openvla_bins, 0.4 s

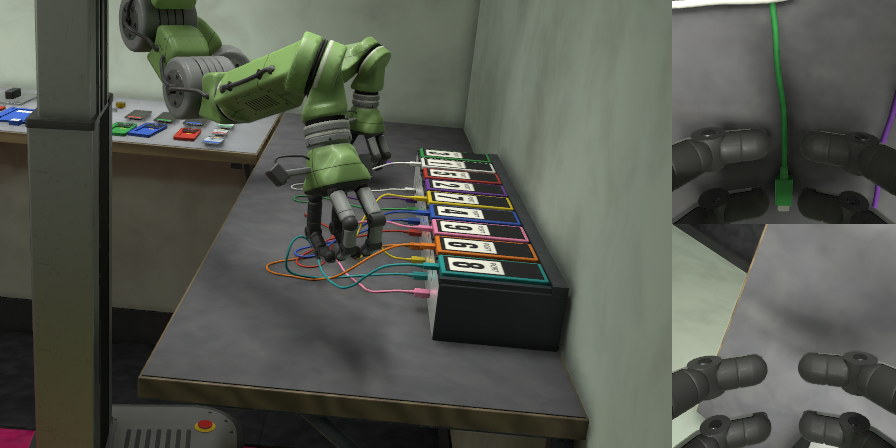R 17 47 1119, 17 99 -2, -43 9 90, 15, tips 18 -16 130, 18 16 131, -18 16 131, -18 -15 130. L 53 -118 1970, -8 95 31, -78 -25 57, 15, tips 18 16 131, 18 -15 131, -18 -16 131, -18 16 131. Base. Camera 523, 8 -95 -31

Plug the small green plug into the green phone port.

128 128 128 128 128 128 32 128 128 128 128 128 128 128 128 128 128 128 128 126 144 132 128 128 128 30 128 128 128 128 128 128 128 128 128 128 128 128 128 128 128
